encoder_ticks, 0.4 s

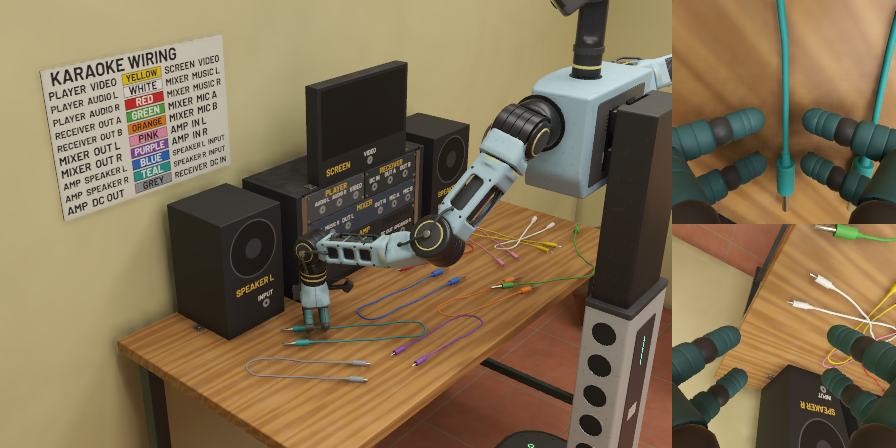R joints 72 121 -99 120 98 -49 -128, 290 -485 190, 27 15 -95, -50 87 0, 58, tips 19 -37 119, 19 37 119, -19 37 119, -19 -36 120. L joints 13 37 -6 65 39 -80 -52, 433 464 -2, -1 -1 -100, -75 67 0, 22, tips 19 19 109, 19 -20 109, -19 -20 109, -19 20 109. Torso joints 815. Base. Camera -684 1652 1015, 60 -68 -41, -75 -66 -1
2863,3423,923,3410,3161,1490,595,58,19,-37,119,19,37,119,-19,37,119,-19,-36,120,2195,2470,1976,2793,2490,1134,1458,22,19,19,109,19,-20,109,-19,-20,109,-19,20,109,815,0,0,2048

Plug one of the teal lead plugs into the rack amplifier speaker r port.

2863,3422,925,3411,3159,1489,599,57,19,-37,119,19,37,119,-19,37,119,-19,-36,119,2211,2459,1968,2751,2483,1159,1447,8,19,11,109,19,-12,109,-19,-13,109,-19,13,109,815,0,0,2048
